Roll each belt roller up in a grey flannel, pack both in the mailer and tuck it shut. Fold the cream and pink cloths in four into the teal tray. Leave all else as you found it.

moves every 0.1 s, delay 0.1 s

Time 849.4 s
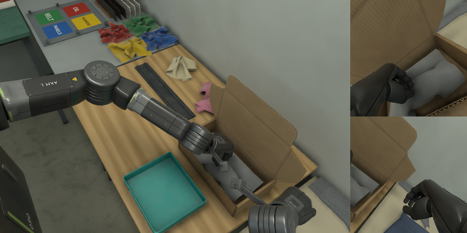C549 R569671318513599510577483562004t515537625i521556625m504556625r488557622l473559610e519628223 L539698371500600500417500444004t515463625i521444625m504443625r487443622l472441610e449626389

L504500504
L504500503
L504500504
L504500503
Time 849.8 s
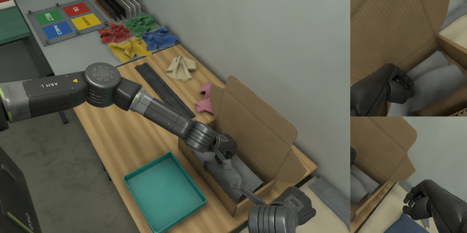C549 R569671318513599510577483562004t515537625i521556625m504556625r488557622l473559610e519628223 L541698372500600500417500444004t515463625i521444625m504443625r487443622l472441610e450626387

L503500503
L503500503
L502500503
L502500502
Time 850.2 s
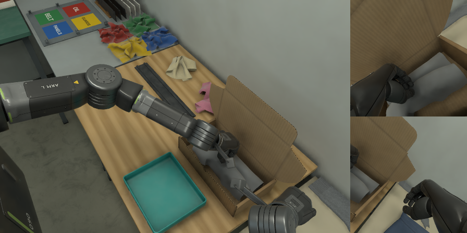C549 R569671318513599510577483562004t515537625i521556625m504556625r488557622l473559610e519628223 L543698374500600500417500444004t515462625i521444625m504443625r487443622l472441610e450627386

L501499502
L501499502t501501499
L501499502
Lt500500499
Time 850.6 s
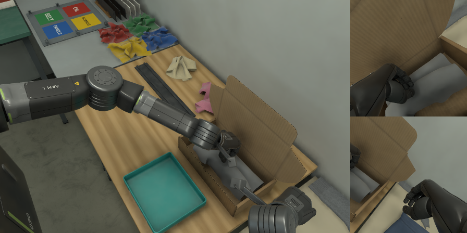C549 R569671318513599510577483562004t515537625i521556625m504556625r488557622l473559610e519628223 L544698374500600500417500444004t515463624i521444625m504443625r487443622l472441610e451627385

Lt500500501
Lt500498500i500502500m500501500r500504500l500505500
Lt500494498i500504499m500502499r500506500l500506500
Lt500492498i500505499m500503499r500506500l500506500
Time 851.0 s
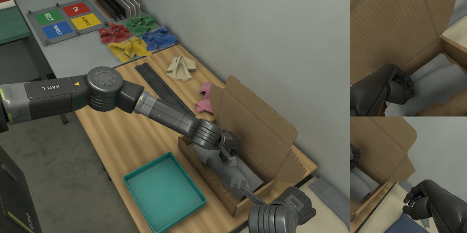C549 R569671318513599510577483562004t515537625i521556625m504556625r488557622l473559610e519628223 L545698375500600500417500444003t515463624i521444625m504444625r487445622l472443610e451627385

Lt500496499i500503499
Lt500499500i500501500
Lt500501500r500501500l500501500
Lt500502500
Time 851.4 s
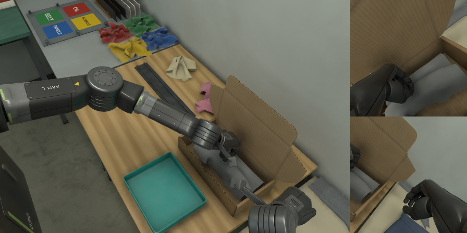C549 R569671318513599510577483562004t515537625i521556625m504556625r488557622l473559610e519628223 L545698375500600500417500444000t515459623i521447625m504446624r487450622l472448610e451627385

Lt500502501i500499500r500501500
Li500499500m500500501
Lt500501501
Ll500501500
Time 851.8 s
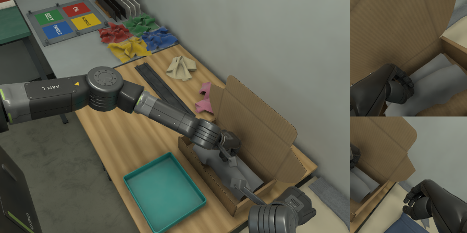C549 R569671318513599510577483562004t515537625i521556625m504556625r488557622l473559610e519628223 L545698375500600500417500444000t515461624i521446625m504446625r487451622l472448610e451627385

Lr500501500
hold
hold
hold
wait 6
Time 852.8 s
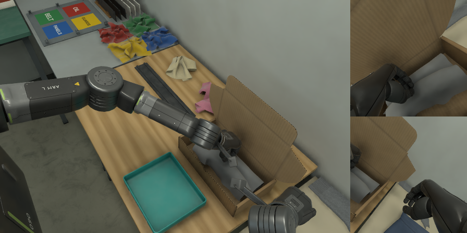C549 R569671318513599510577483562004t515537625i521556625m504556625r488557622l473559610e519628223 L545698375500600500417500444000t515461624i521446625m504446625r487452622l472449610e451627385

hold
hold
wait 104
R498498501 L498494500501500499500
L497488500501500498500
